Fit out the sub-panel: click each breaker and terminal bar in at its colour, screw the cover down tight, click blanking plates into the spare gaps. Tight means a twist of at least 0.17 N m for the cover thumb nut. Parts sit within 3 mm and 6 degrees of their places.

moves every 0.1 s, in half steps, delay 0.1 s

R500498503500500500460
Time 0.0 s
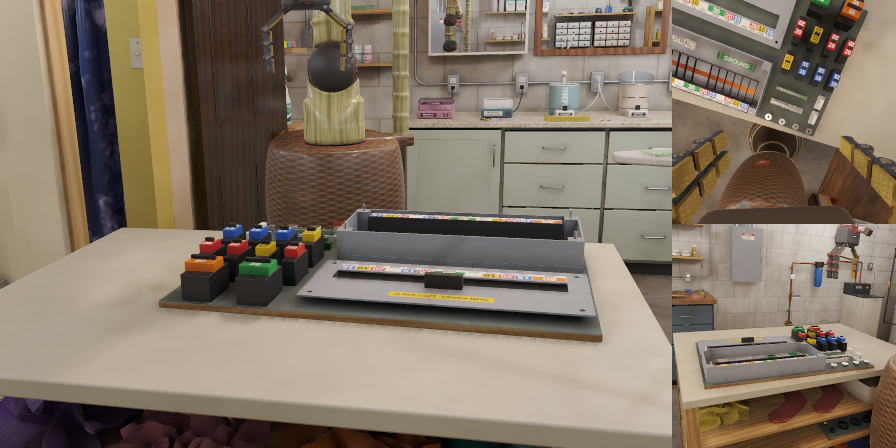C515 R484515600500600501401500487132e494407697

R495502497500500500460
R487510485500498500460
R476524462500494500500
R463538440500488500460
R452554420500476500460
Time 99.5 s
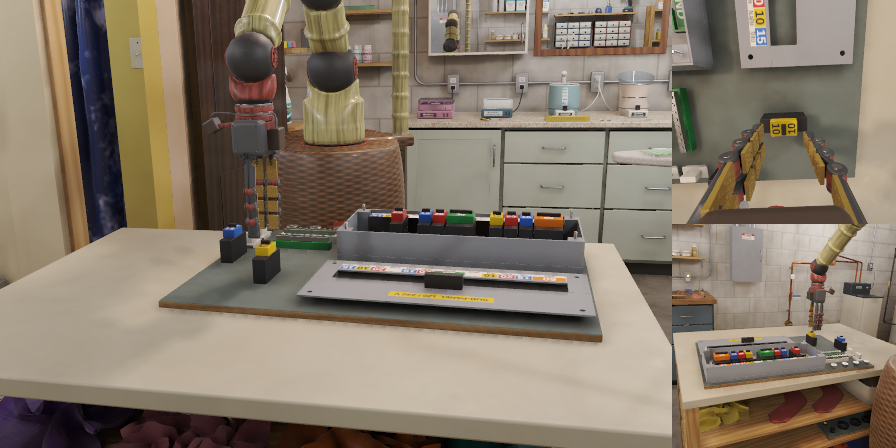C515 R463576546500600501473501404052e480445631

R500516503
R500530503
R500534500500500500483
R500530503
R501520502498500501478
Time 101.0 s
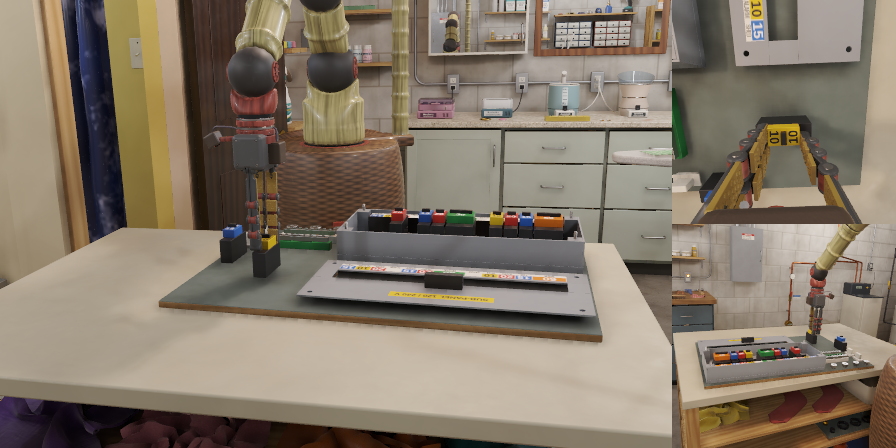C515 R463578547500600500473500404038e480446631

R562408550
R587424571
R603452583
R610470588
R611488590
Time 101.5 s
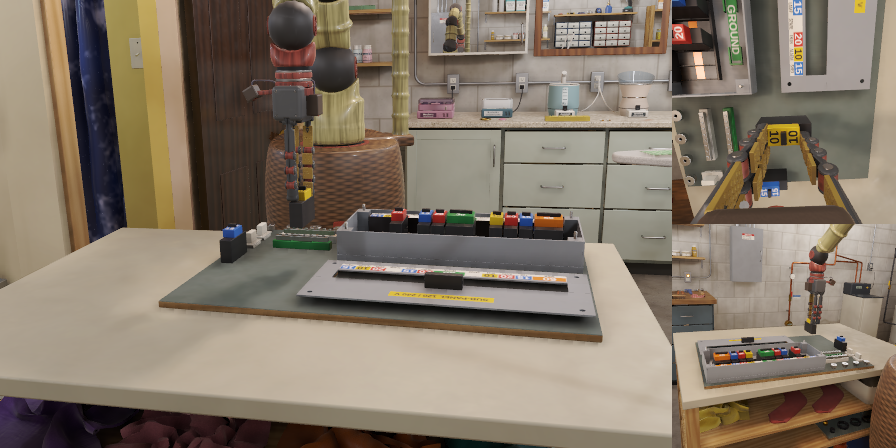C515 R484562563499600500473499404038e491430648

R611494590
R608498589
R603496586
R590498576
R574500564
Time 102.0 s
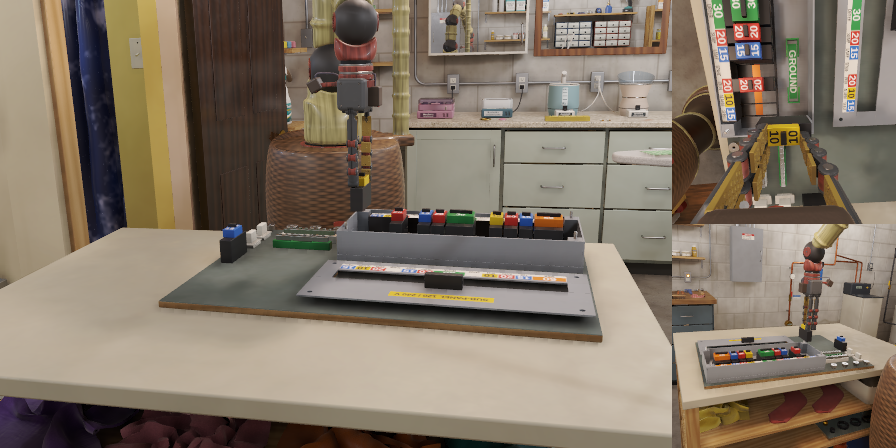C515 R510562584499600500473499404038e501422662

R551502543
R530504527
R513504513
hold
hold
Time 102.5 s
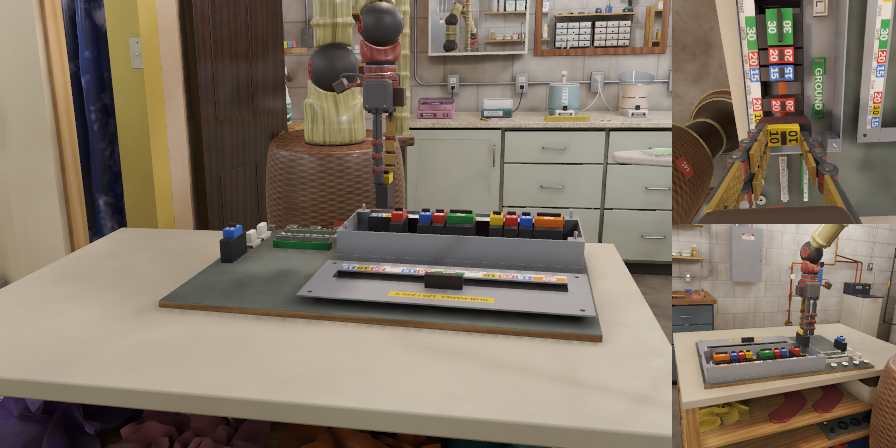C515 R518563590499600501473500404038e504421665

hold
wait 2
R496496501
R494496502
hold
hold
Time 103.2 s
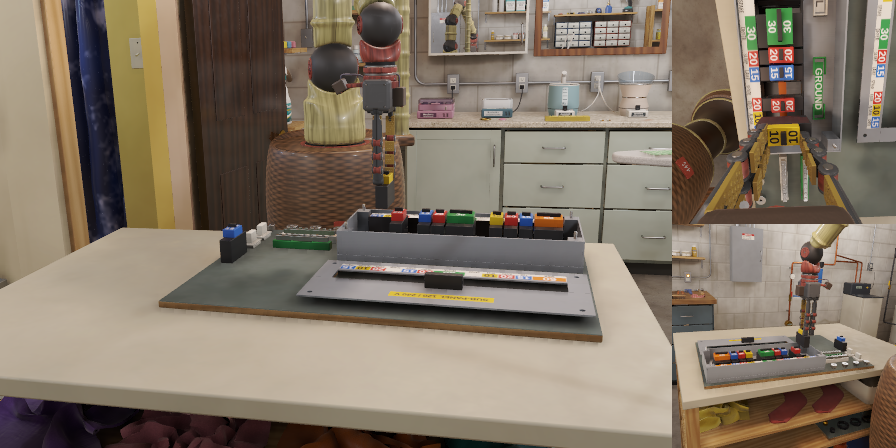C515 R518563590499600501473500404038e504421665

hold
R498510501
R498522501497500500500
R498538501494500499500
R500542503493500501500
R498546507
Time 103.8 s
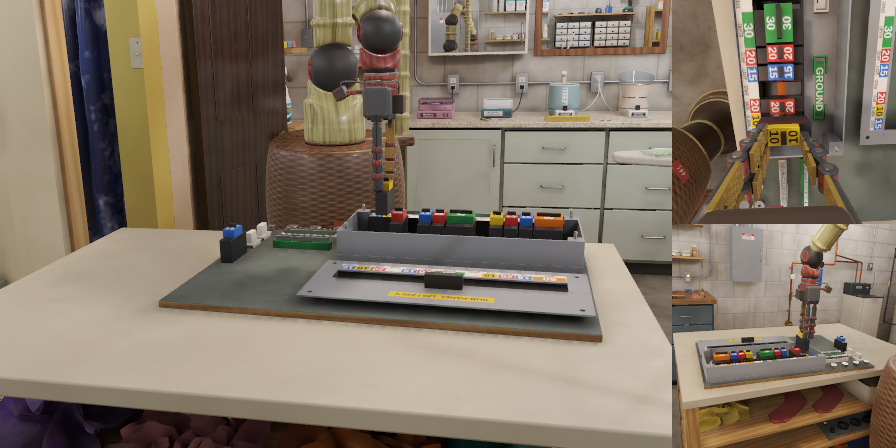C515 R518569590499600498473498404038e505424662

R498544507
R498536504
R498528501
R497520500502500499500
R496518498504500499510
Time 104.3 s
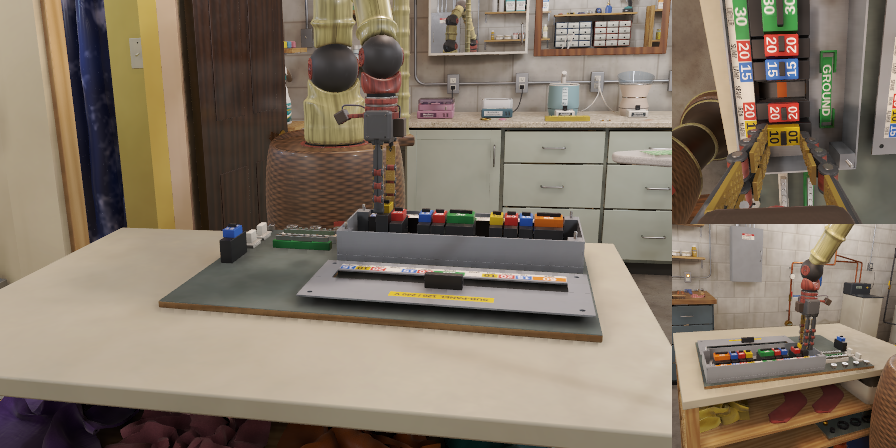C515 R518579591499600498473497404038e506428657

R496516498506500498500
R497518500
R497526503
R497536503
R498540504501500502497
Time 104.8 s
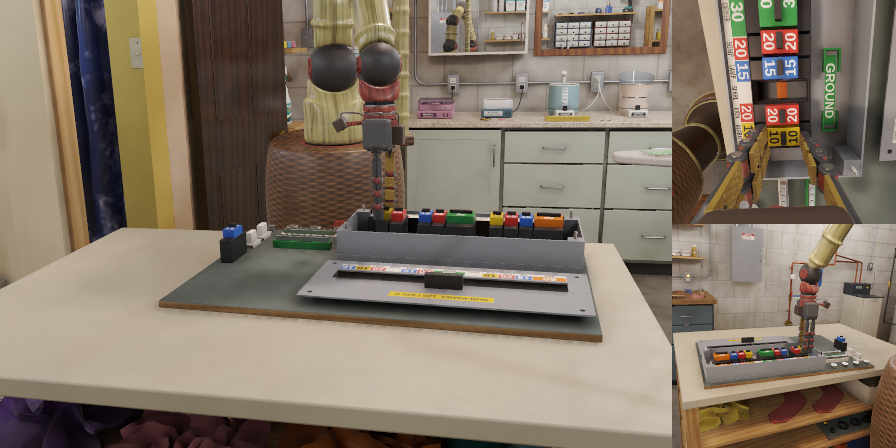C515 R518581590500600500473500404043e506430653

R497540505
R498538507
R498534507
R498518504
R498504501
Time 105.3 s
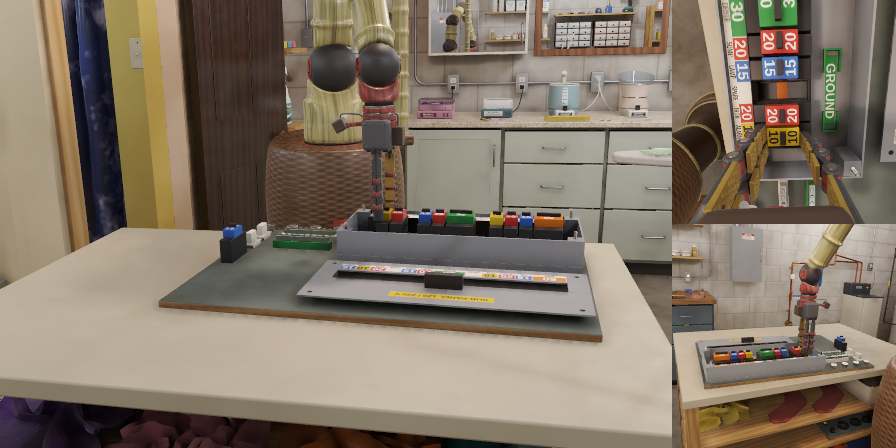C515 R518581590501600501473501404040e506430653

R498496501
R498492501500502500509
R498490501
R497490500499500498500
hold
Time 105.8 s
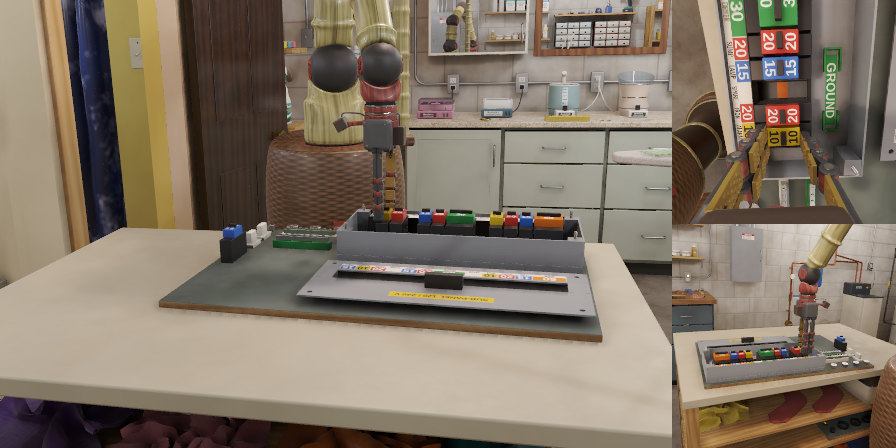C515 R518581590499600501473501404040e506429654

hold
hold
hold
hold
R498480504
R491464502500500500503
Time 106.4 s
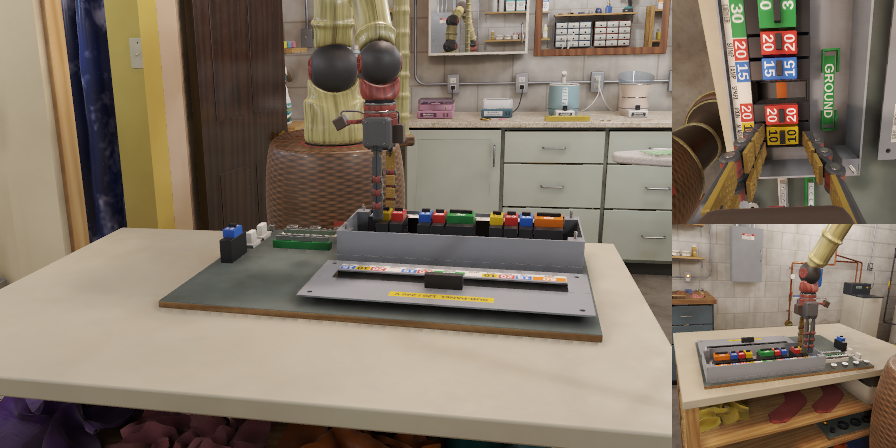C515 R518580590500600501473501404049e506429655

R463452497
R428458492
R392472483
R370488478
R359500477
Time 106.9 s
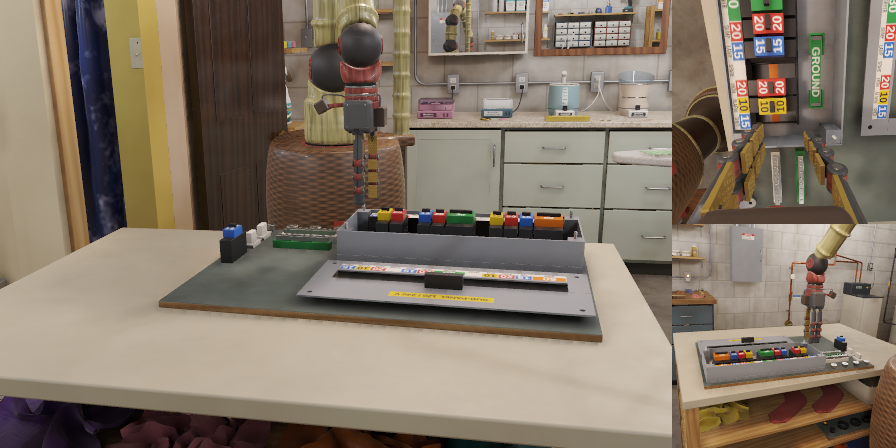C515 R503571588500600501473501404052e497425658

R357500476
R359498477
R359498477
R360498479
R367498481
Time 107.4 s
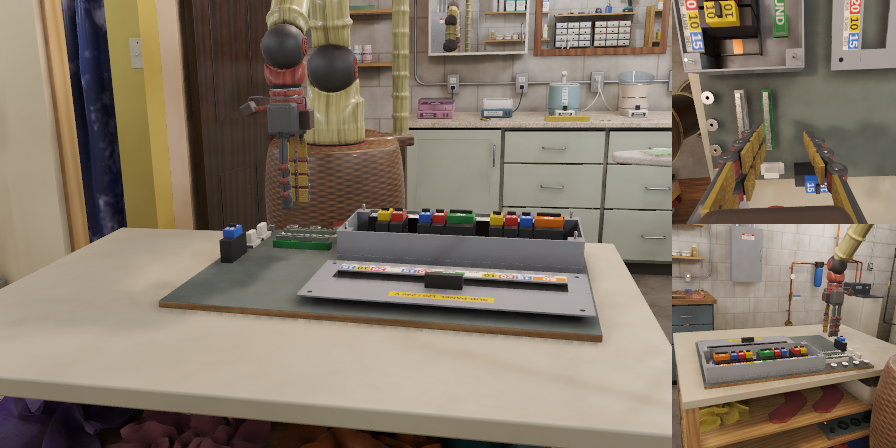C515 R468572581501600501473501404052e482429653

R385502481
R409508485
R443514490
R469516494
R490512501
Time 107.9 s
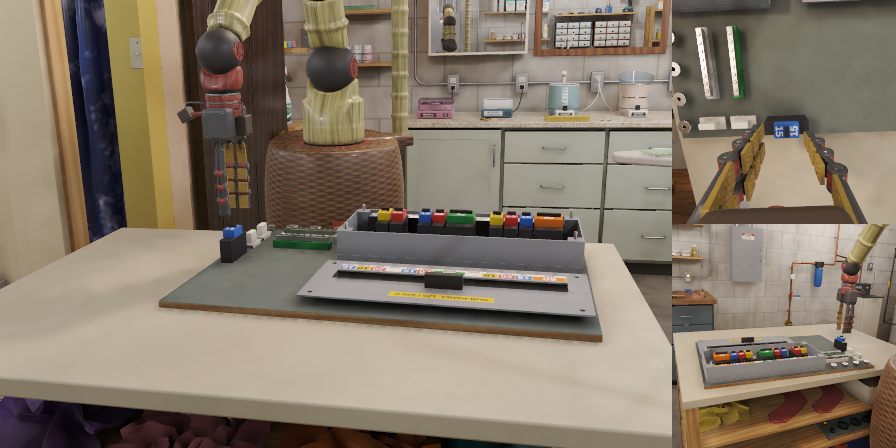C515 R444574577501600501473502404052e472434649

hold
hold
hold
hold
hold
